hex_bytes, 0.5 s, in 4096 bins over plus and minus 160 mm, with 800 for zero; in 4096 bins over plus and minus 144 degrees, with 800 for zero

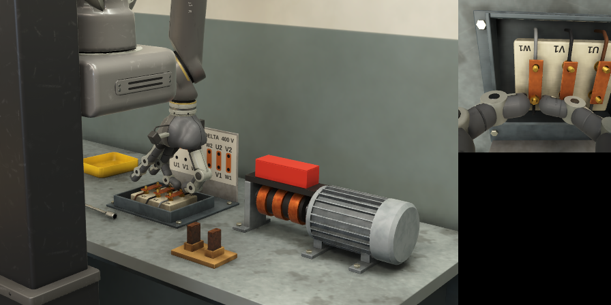R -102 522 1639, -2 100 2, -76 -3 65, 9, tips 0 -17 158, 30 120 161, 0 15 160, -30 123 159. Base. Camera 573, 0 26 97, 100 -1 0

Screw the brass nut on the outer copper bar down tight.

8047FF800802815535FFF8008437FE80080D7EF8007BD80180080E7F2800800800
